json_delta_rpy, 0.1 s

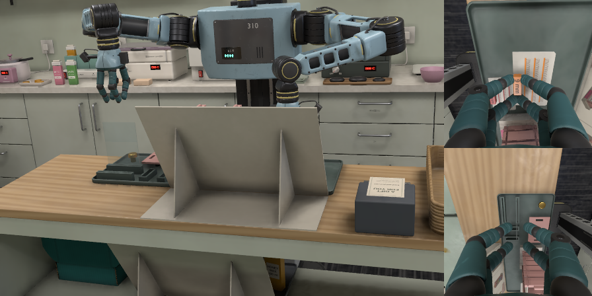R 492 -276 233, 0 0 -100, -100 -1 0, 16, tips 19 -16 131, 19 16 131, -19 16 131, -19 -17 131. L 420 200 69, 3 1 -100, 100 -4 3, 6, tips 19 10 130, 19 -12 131, -19 -6 130, -19 4 130. Base. Camera 1896 513 555, -90 -31 -30, -30 95 -7

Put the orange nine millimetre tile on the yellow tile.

{"left": {"position": {"x": -18.8, "y": -13.3, "z": 6.3}, "rotation": {"roll": 0.1, "pitch": -0.3, "yaw": -0.2}, "grip": 0.00}}
